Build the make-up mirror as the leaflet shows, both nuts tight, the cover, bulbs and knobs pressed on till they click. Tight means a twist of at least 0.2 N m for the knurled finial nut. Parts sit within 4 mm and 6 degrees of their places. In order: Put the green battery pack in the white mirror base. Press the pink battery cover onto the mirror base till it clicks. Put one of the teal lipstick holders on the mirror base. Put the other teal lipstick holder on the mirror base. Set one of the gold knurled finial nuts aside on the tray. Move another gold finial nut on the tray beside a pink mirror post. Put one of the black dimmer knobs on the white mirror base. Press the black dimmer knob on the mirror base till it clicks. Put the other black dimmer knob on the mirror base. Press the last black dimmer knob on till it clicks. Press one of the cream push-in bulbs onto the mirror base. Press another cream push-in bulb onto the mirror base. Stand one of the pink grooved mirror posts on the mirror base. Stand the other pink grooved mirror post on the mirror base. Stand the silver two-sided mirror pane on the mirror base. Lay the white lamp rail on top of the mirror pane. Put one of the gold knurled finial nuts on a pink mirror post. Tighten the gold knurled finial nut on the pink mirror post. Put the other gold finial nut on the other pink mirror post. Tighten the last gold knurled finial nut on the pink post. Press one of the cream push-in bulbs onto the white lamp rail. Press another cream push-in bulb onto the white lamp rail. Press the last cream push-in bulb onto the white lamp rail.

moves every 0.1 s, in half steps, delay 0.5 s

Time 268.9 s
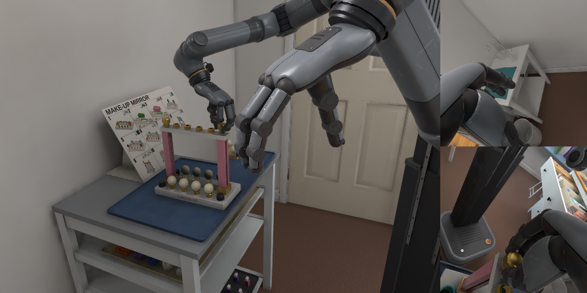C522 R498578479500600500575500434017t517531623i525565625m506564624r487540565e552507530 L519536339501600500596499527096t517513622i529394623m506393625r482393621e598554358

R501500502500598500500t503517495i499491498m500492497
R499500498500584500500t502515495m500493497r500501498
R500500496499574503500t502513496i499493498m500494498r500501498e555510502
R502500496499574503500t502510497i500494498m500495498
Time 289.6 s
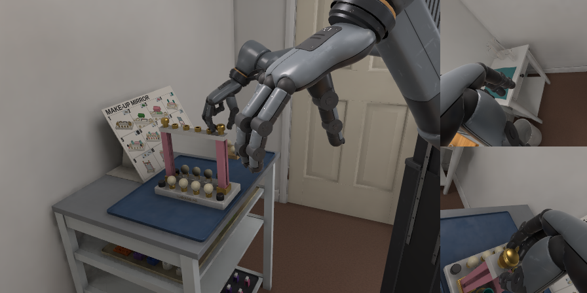C522 R498578479501600502403502475029t517525623i526573625m506568624r486543556e598519530 L519536340501600500596499527096t517513622i529394623m506393625r482393621e598554358

R500498500499420498500t500499501r500499505e466550490
R502498499499404498500r500499504
R499498498497394499500t500499500
R496498498499390498500t500502500m500498500r500500502
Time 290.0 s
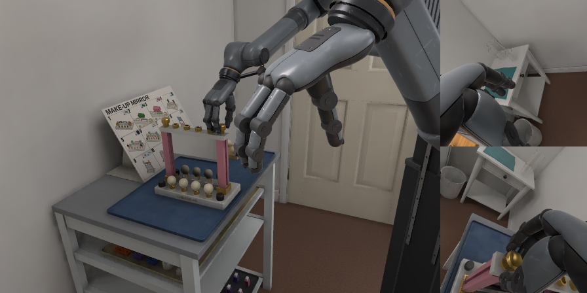C522 R498578479501600501441502420029t517525623i526570625m506570625r487541559e577488541 L519536340501600500596499527096t517513622i529394623m506393625r482393621e598554358

R496500498499388498500t500506500i500496501m500495500
R499502498499390498500t500505500i500496500m500495500
R501502497501426497500t500505500i500495500m500495500
R500500500502472499500t500502499i500498499m500499499
